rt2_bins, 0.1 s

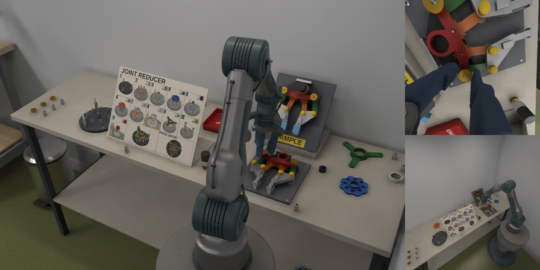R 473 179 909, -8 4 -100, -91 41 9, 32. Base. Camera -572 -524 1911, 59 56 -59, 66 -75 -5

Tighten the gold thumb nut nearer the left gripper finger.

0 128 126 128 129 129 170 165 128 128 128
